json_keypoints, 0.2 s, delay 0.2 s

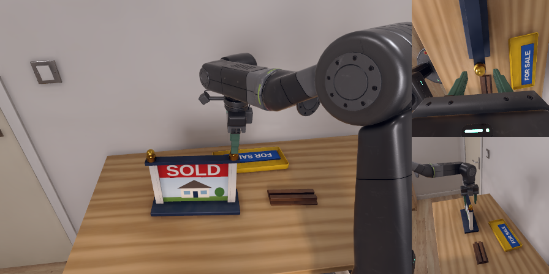R 576 202 256, 3 2 -100, 100 -6 3, 55. Camera -43 293 682, 84 -1 -54, -3 -100 -3
{"arm": {"points": [572.7, 199.9, 376.0, 538.5, 204.5, 255.1, 613.1, 199.7, 257.0]}}

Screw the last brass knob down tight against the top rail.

{"arm": {"points": [544.0, 191.3, 401.2, 509.0, 205.5, 271.3, 630.7, 212.3, 299.4]}}
